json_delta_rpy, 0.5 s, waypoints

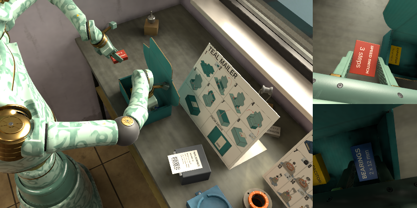R 535 -57 36, 16 1 -99, 1 -100 -1, 42. L 491 200 149, 51 2 -86, 1 -100 -1, 51. Base. Camera 215 -784 1116, 26 55 -80, 90 -43 0

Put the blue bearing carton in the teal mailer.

{"right": {"position": {"x": 0.0, "y": -0.3, "z": -16.0}, "rotation": {"roll": 0.1, "pitch": -0.2, "yaw": 0.0}, "grip": 0.52}, "left": {"position": {"x": 0.2, "y": 0.2, "z": 0.0}, "grip": 0.43}, "base": {"forward": 0.1, "left": -0.1, "turn_left": 0.0}}
